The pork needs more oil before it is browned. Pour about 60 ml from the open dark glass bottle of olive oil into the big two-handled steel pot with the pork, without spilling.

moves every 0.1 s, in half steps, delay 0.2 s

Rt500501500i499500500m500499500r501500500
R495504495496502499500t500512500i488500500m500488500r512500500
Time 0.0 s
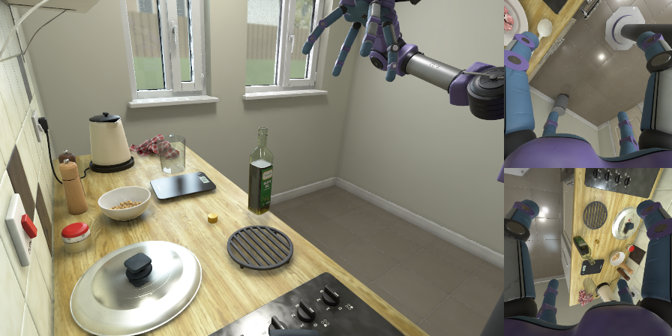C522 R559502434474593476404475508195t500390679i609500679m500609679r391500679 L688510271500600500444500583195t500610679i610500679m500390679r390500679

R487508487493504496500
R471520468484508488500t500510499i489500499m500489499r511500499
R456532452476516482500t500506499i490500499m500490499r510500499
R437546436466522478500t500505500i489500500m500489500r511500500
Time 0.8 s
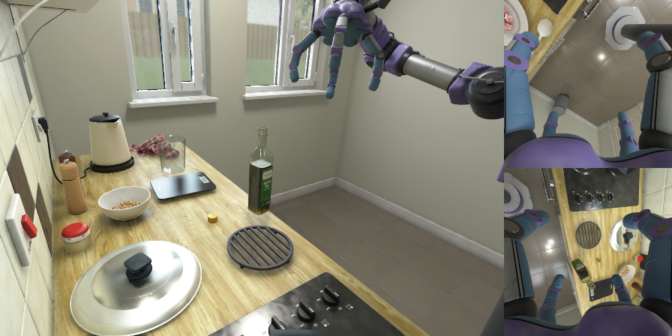C522 R544514418485588455405500531156t500409679i585500679m500585679r415500679 L688510271500600500444500583195t500610679i610500679m500390679r390500679

R420562421452534476500t500509500
R429558425453532481500t500501500i493500500m500493500r507500500
R438554434457530483500t500512500i475500498m500475498r525500498
R445550437458528486500t500501500i496500500m500496500r504500500
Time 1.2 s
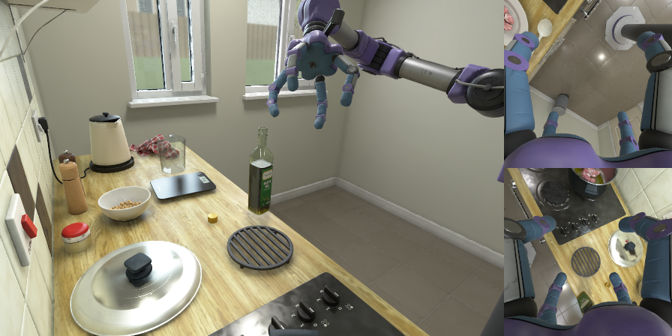C522 R529526401487572432418530548139t500420679i578500679m500578679r422500679 L688510271500600500444500583195t500610679i610500679m500390679r390500679

R452548443458528486500t500502500i507500500m500507500r493500500
R457546448458528486500
R463542456462526489500
R470538464465524490500
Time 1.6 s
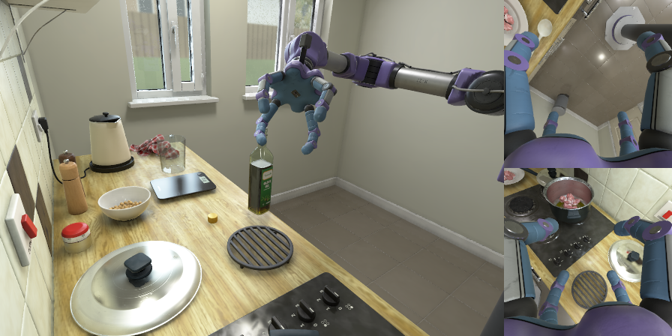C522 R518536389479552417433554551130t500423679i573500679m500573679r427500679 L688510271500600500444500583195t500610679i610500679m500390679r390500679

R476534472467524490500
R480532479469522491500
R485530484473520492500
R488526489475518492500
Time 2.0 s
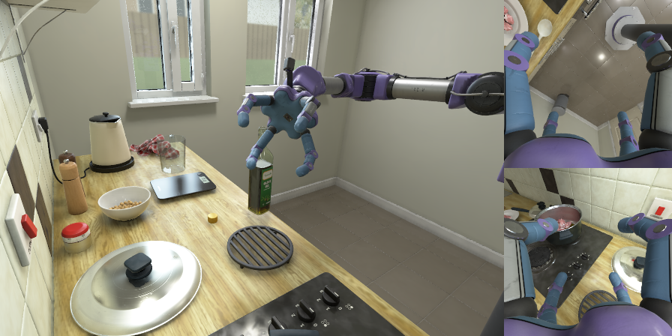C522 R512543382468533411446571546135t500423679i577500679m500577679r423500679 L688510271500600500444500583195t500610679i610500679m500390679r390500679

R491524494477518492500
R493524496479520493500
R495522497481520493500
R496520499481518493500
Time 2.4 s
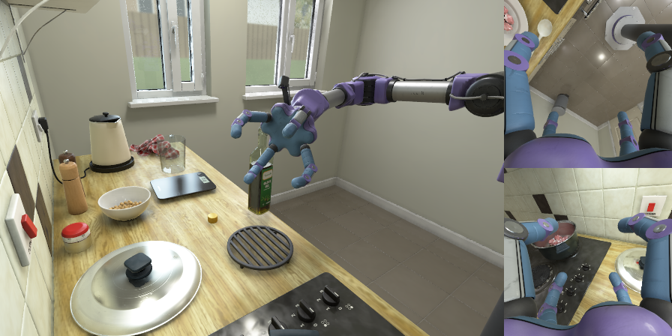C522 R509548380458520411457581539135t500423679i577500679m500577679r423500679 L688510271500600500444500583195t500610679i610500679m500390679r390500679

R498520501481516493500
R497522503481518493500
R499522504485516494500
R501516504489512495500
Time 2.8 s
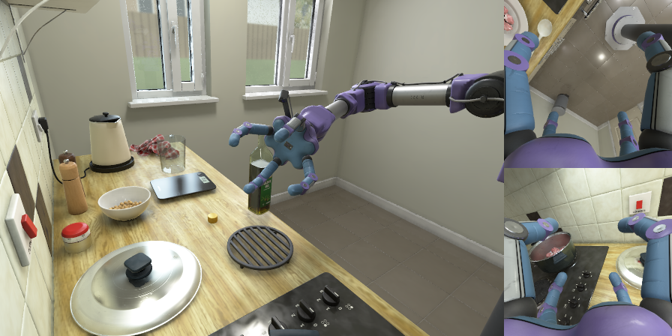C522 R508552380447510416466588532135t500423679i577500679m500577679r423500679 L688510271500600500444500583195t500610679i610500679m500390679r390500679

R501508502491510496500
R501506502491508496500
R503506505491508496500
R501508506490508498500
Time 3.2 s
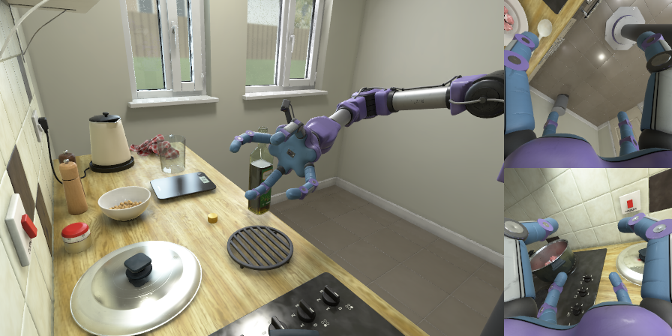C522 R508555381440505420472592527135t500423679i577500679m500577679r423500679 L688510271500600500444500583195t500610679i610500679m500390679r390500679

R503508505490508498500
R501510504493510496500
R501510504493510496500
R502512507489512495500
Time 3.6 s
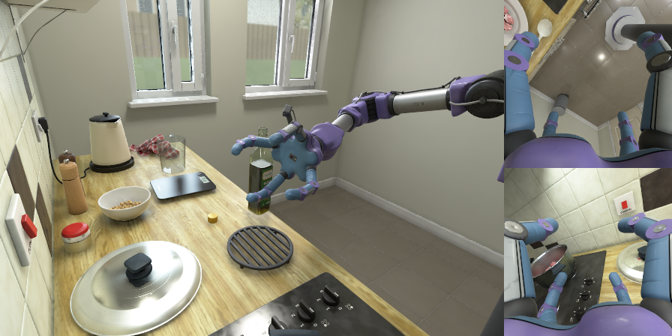C522 R508556382436501424475594522135t500423679i577500679m500577679r423500679 L688510271500600500444500583195t500610679i610500679m500390679r390500679

R510522517478524489500
R518530529467536484500
R524532539461544480500
R529528544462546479500
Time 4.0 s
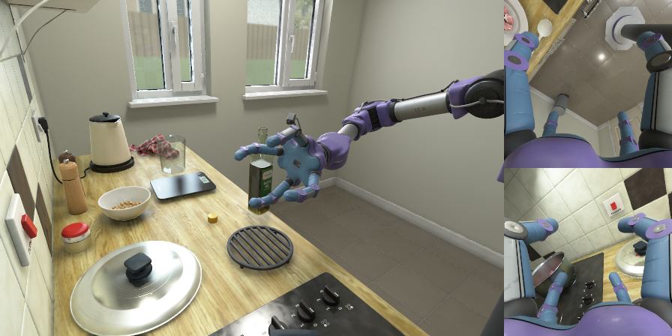C522 R509560385426497433484598513135t500423679i577500679m500577679r423500679 L688510271500600500444500583195t500610679i610500679m500390679r390500679

R534524547464546479500
R537520550464546479500
R537516552464546479500
R538514554464546477500
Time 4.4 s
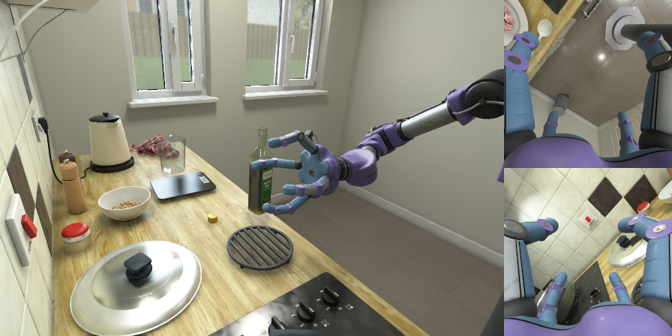C522 R514565395408495462499599489135t500423679i577500679m500577679r423500679 L688510271500600500444500583195t500610679i610500679m500390679r390500679

R538512556464546477500
R538514556464546477500
R536516554464546477500
R533518551464546477500
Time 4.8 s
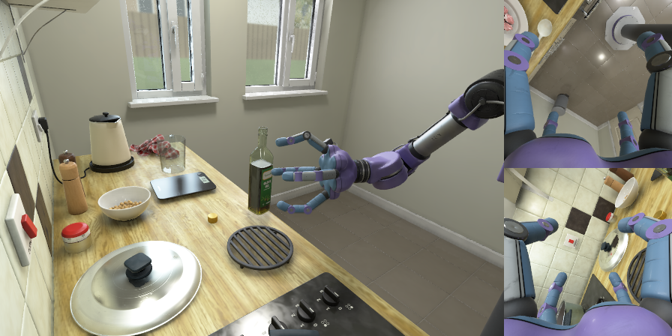C522 R522569408400505494507592462135t500423679i577500679m500577679r423500679 L688510271500600500444500583195t500610679i610500679m500390679r390500679

R530522546464546477500
R525526541464548477500
R522528536466550478500
R515532532470550478500
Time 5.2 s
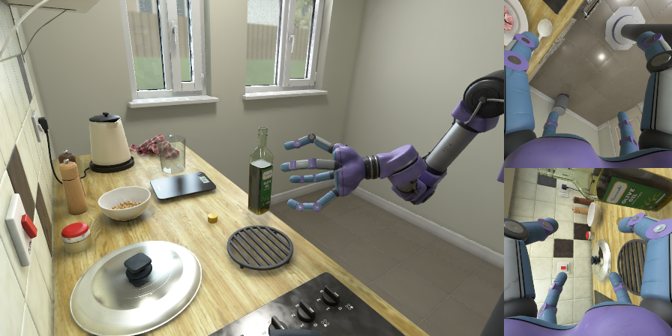C522 R529574419405524521506578438135t500423679i577500679m500577679r423500679 L688510271500600500444500583195t500610679i610500679m500390679r390500679

R508530529476548480500
R502524525481546483500
R497514520489542487500
R494508517494534490500
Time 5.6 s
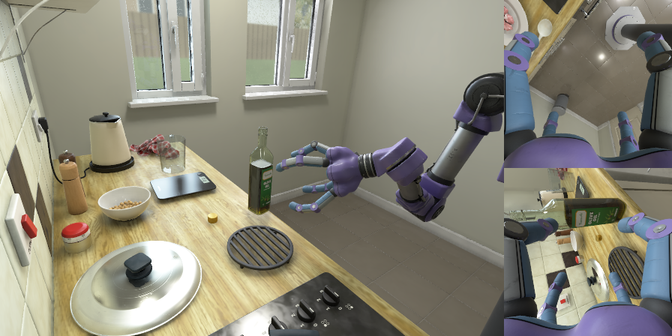C522 R533581427421544544492564423135t500423679i577500679m500577679r423500679 L688510271500600500444500583195t500610679i610500679m500390679r390500679

R493502513497524495500
R496500509499514498500
R497498503500506498500
R498498501
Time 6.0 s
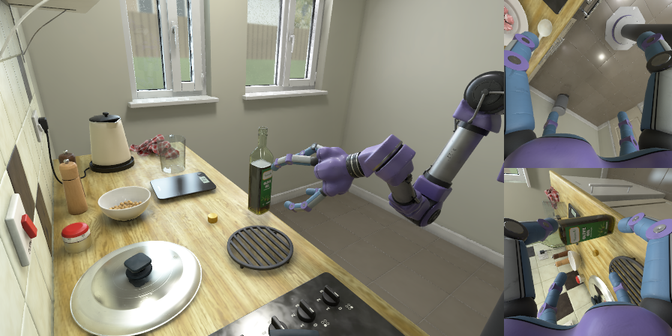C522 R532583430435550557479561424135t500423679i577500679m500577679r423500679 L688510271500600500444500583195t500610679i610500679m500390679r390500679

hold
hold
R495504505501500502500t500501500i498500500m500498500r502500500
R487510513t500508500i488500500m500488500r512500500
R474518524505500505500t500501500i498500500m500498500r502500500
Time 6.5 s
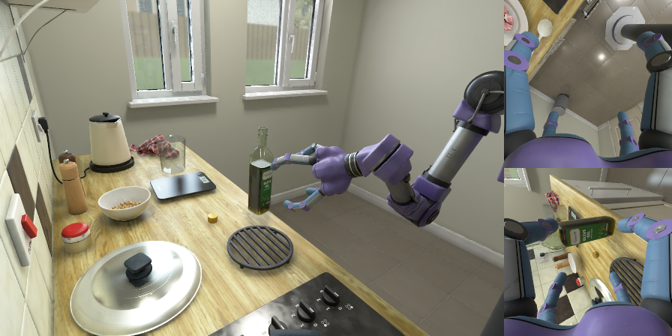C522 R532583431436550558479561424135t500423679i577500679m500577679r423500679 L688510271500600500444500583195t500610679i610500679m500390679r390500679

R461524536506500508500t500501500
R450528546510500511500t500498500i504500500r496500500
R445528550510498511500
R445524550510498511500
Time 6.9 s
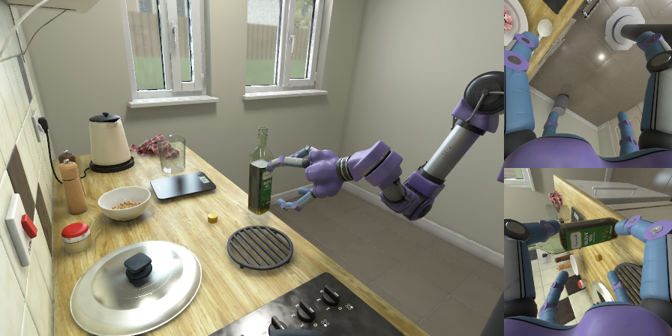C522 R528586434435547560477563426126t500426679i572500679m500572679r428500679 L688510271500600500444500583195t500610679i610500679m500390679r390500679

R450520548510498511500t500505500i495500500m500495500r505500500
R458514539508498510500t500509499i487500499m500487499r513500499
R466510531506498508500t500504500i495500500m500495500r505500500
R476506521t500505500i495500500m500495500r505500500
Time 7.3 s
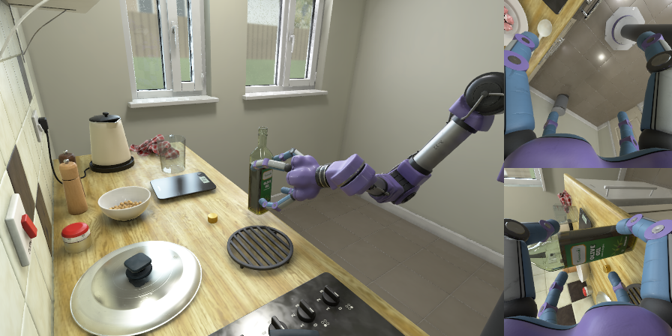C522 R517591445432537563472566430129t500426679i574500679m500575679r426500679 L688510271500600500444500583195t500610679i610500679m500390679r390500679

R487504511501500502500t500507500i491500500m500491500r509500500
R495500505t500519497i474500495m500474495r526500495
R498500501t500505499i492500499m500492499r508500499
Rt500494501i509500501m500508501r491500501
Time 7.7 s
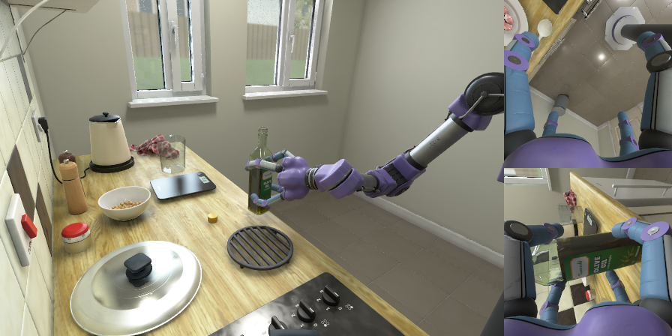C522 R510593451430532563469567432113t500433679i566500678m500566678r434500678 L688510271500600500444500583195t500610679i610500679m500390679r390500679

Rt500502501i496501501m501496501r504499501
Rt500519496i474501494m501474494r526500494
Rt500533489i455500483m500455483r545500483
Rt500532487i455501479m501455479r544499479
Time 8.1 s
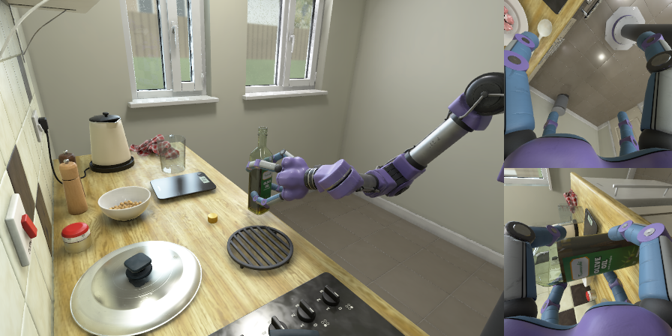C522 R510593451430531564469567433101t500438678i559500678m500559678r441500678 L688510271500600500444500583195t500610679i610500679m500390679r390500679

Rt500530488i459505481m505460481r540495481
Ri462508482m508463483r539492482
Ri462509482m509464483r538490482
Ri462510482r538489482
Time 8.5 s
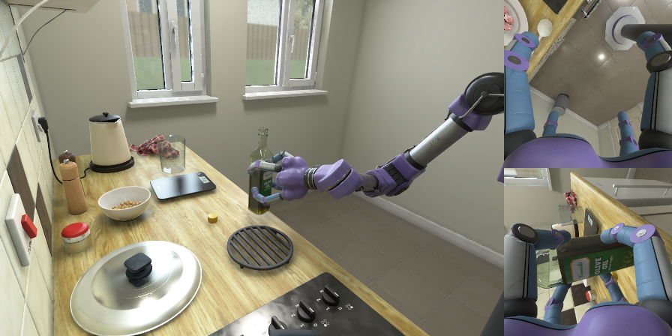C522 R510593451430531564469567433079t500448677i547494676m495547676r453506676 L688510271500600500444500583195t500610679i610500679m500390679r390500679

hold
Ri462512482m510463483r538487482
R500494498
R500484498i462513482m512463483r538485482
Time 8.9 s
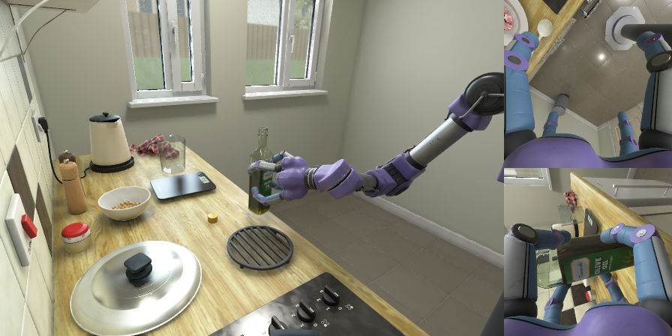C522 R510593451430531564469567433079t500448677i547495676m495547676r453505676 L688510271500600500444500583195t500610679i610500679m500390679r390500679

R500464492502498500500
R496438481i462514482r538483482
R495422462500492502500i461515481m512463482r538482482
R492420440500482502500m513463483r537481482
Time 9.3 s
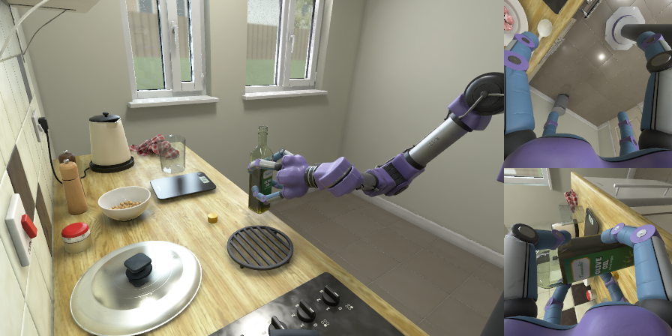C522 R510590451429531563470567433079t500448677i548495676m495547676r453506676 L688510272500600500444500583195t500610679i610500679m500390679r390500679

R489428425500474500500
R486438414500468500500i461517481m514463483r537479482
R485448410500464502500
R485456408500462502500i461518480m515463482r537478481
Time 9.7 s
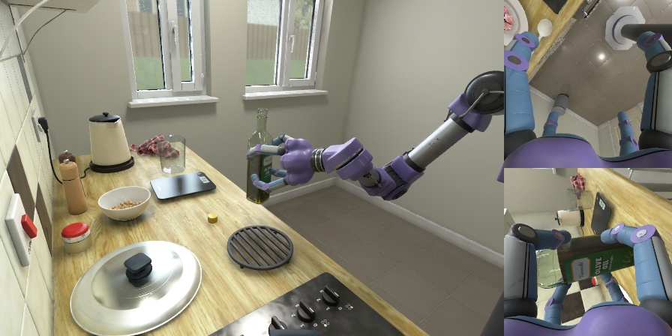C522 R508575439423532555477567429079t500448677i548495676m495547676r453505676 L688510272500600500444500583195t500610679i610500679m500390679r390500679

R486464406500462502500r537477481
R484470404501462504500
R484474406505462505500t500529489i460519480m516463482r537475481
R484476406506462508500
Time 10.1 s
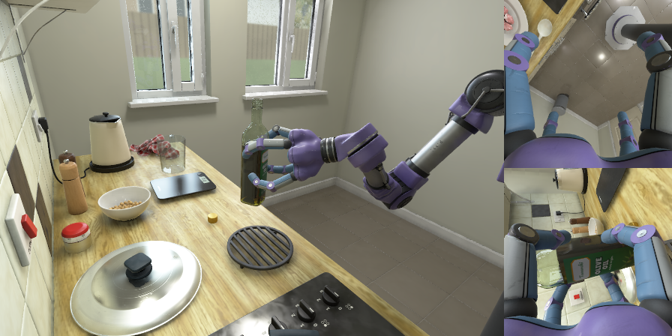C522 R504566419411532533496567426080t500448677i548496676m495547676r453505676 L688510271500600500444500583195t500610679i610500679m500390679r390500679

R484482406510464509500i460521479m517463482r537474481
R486484406512464509500
R485486408514464510500i460522479m518463482r537472481
R483486408516466510500
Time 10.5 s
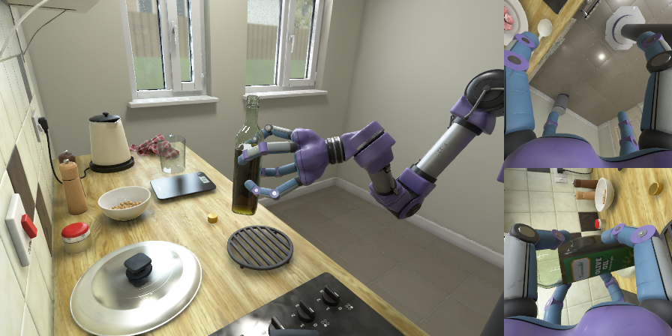C522 R500561399404527511512571431079t500448677i548496677m495547676r453505676 L688510271500600500444500583195t500610679i610500679m500390679r390500679

R483490408518468511500m519463482
R484490406518470511500i461523480m520462482
R483492408520470511500
R484490406524472512500t499528489i461524479m521462481
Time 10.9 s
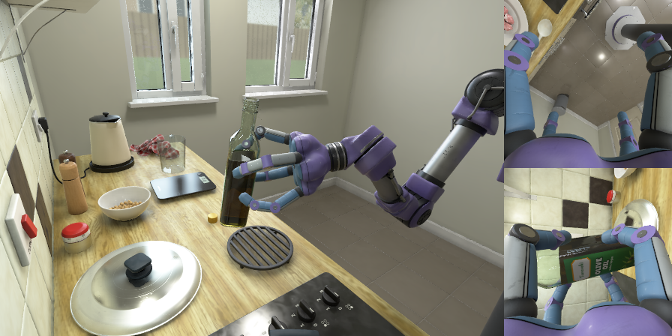C522 R496558379403521491523580444080t500449677i547497677m495548677r453505676 L688510271500600500444500583195t500610679i610500679m500390679r390500679

R484494406526474512500
R484494404526476512500
R484496404528478513500t499528489i461524479m522461480
R483496401530480513500
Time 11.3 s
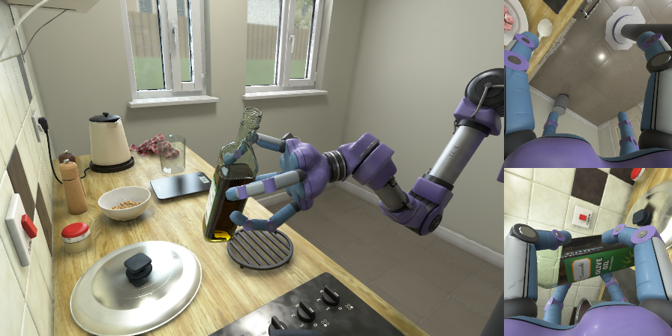C522 R493557359405517475525590464080t500449677i548497677m495548677r453506676 L688510271500600500444500583195t500610679i610500679m500390679r390500679

R483498401529484515500
R483498401531490518500t499527490i461525479m524460480r536472481
R486500406528494519500
R486500412526496521500
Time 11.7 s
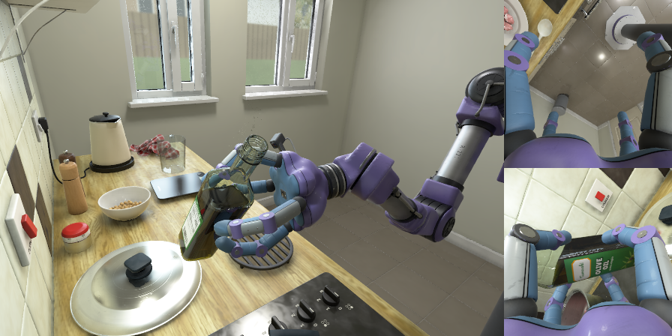C522 R489556338407514466520597487080t500449677i548497677m495548677r453506676 L688510271500600500444500583195t500610679i610500679m500390679r390500679

R489502425522498520500t499527489m525460479
R494502441519498517500
R496502458514498512500
R496500474508500508500
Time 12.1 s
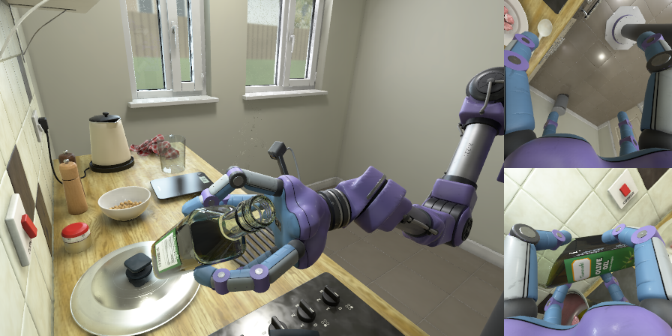C522 R486557322406509466508600505080t500449677i548498677m495549677r453506676 L688510271500600500444500583195t500610679i610500679m500390679r390500679

R499500487
R501498494t499527489m526460478
hold
hold
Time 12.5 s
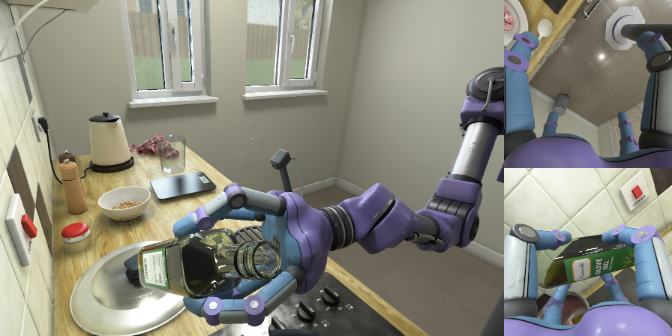C522 R485557314406505467500599514080t500449677i548498677m495549677r453506676 L688510271500600500444500583195t500610679i610500679m500390679r390500679

R500498500501498502500
hold
hold
R502496500503500503500
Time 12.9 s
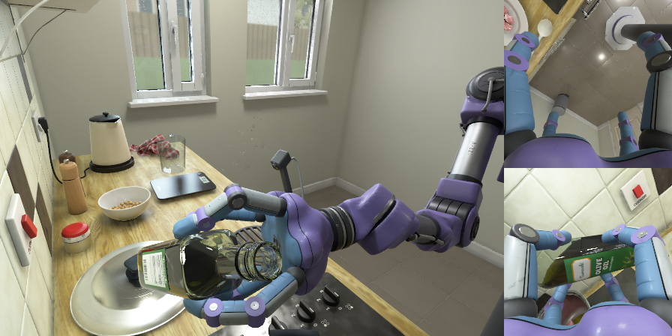C522 R485557314406505466500599514080t500449677i548498677m495549677r453506676 L688510271500600500444500583195t500610679i610500679m500390679r390500679

R501498502507500506500
R500498500512500511500
R500498500517500514500
R500498500522500518500
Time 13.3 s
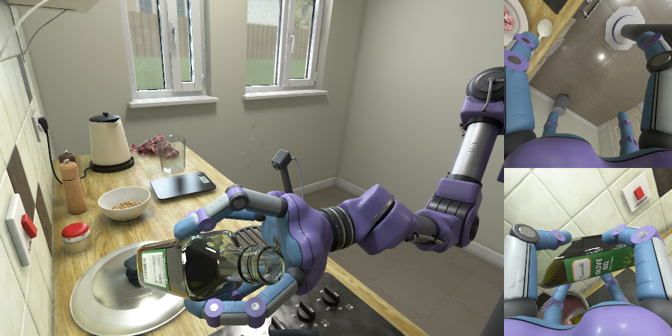C522 R485557314406504466498599516080t500449677i548498677m495549677r453506676 L688510271500600500444500583195t500610679i610500679m500390679r390500679

R502498500523500522500
R500500500525500523500
R500498500527500523500
R500496502527500523500
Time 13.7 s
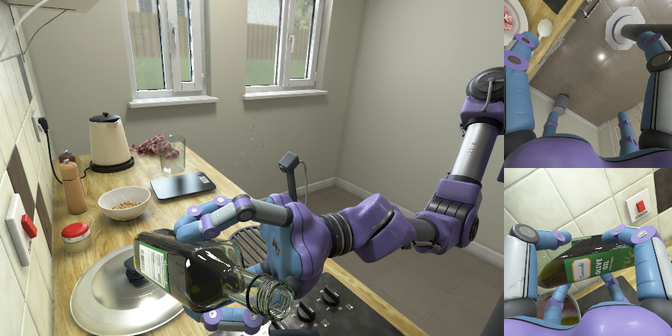C522 R485557314406497466487594530080t500449677i548498677m495549677r453506676 L688510271500600500444500583195t500610679i610500679m500390679r390500679

R501498502525500523500
R500500500522500520500t500531488i457502480m505457480r543494480
R500498500519500517500
R500498502515500514500
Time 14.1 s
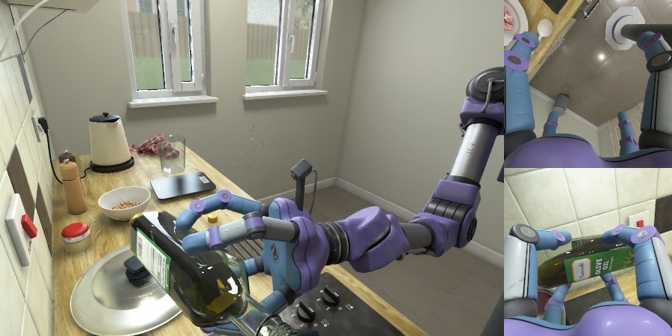C522 R485557314407489465472584547080t500449677i548498677m495548677r453506676 L688510271500600500444500583195t500610679i610500679m500390679r390500679

R500498502510500509500t500531488m506455479r544492479
R500498500
hold
R500496500500500502500
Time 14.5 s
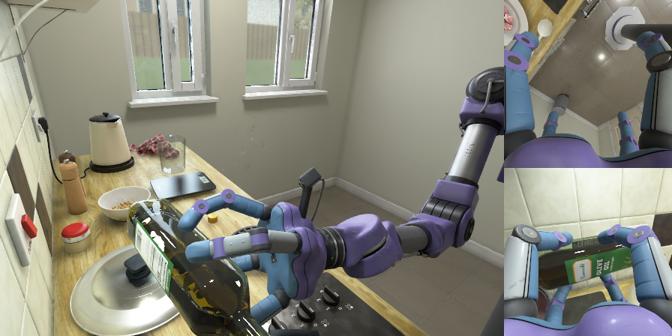C522 R485557314408485463465575556076t500452677i542493676m493548677r453510676 L688510271500600500444500583195t500610679i610500679m500390679r390500679

R500496500
Rt500530487i461507480r544490479
hold
hold
